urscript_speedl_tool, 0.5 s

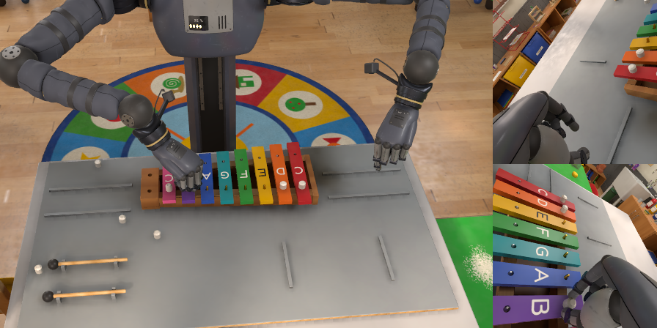R -125 1027 956, 0 100 0, 91 0 -42, 4, tips 15 32 125, 16 60 126, 6 43 74, -10 40 66, -22 39 60. L 315 964 980, 0 100 0, 49 0 87, 14, tips 15 -27 124, 15 -68 126, 6 -43 74, -10 -40 66, -22 -39 59. Camera 1104, 1 71 71, 100 -1 0

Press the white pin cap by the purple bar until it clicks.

speedl(in_tool([0.000, 0.000, -0.005, 0.00, 0.00, 0.00]), a=5) # right
rq_move(255) # right
set_thumb([0.000, 0.000, -0.003]) # right
set_index([0.000, 0.000, -0.003]) # right
set_middle([0.001, 0.000, -0.007]) # right
set_ring([0.000, 0.001, -0.007]) # right
set_little([0.001, 0.000, -0.005]) # right
speedl(in_tool([0.000, 0.000, 0.000, 0.00, 0.00, 0.00]), a=5) # left
rq_move(218) # left
set_thumb([0.000, 0.000, 0.000]) # left
set_index([0.000, 0.000, 0.000]) # left
set_middle([0.000, 0.000, 0.000]) # left
set_ring([0.000, 0.000, 0.000]) # left
set_little([0.000, 0.000, 0.000]) # left
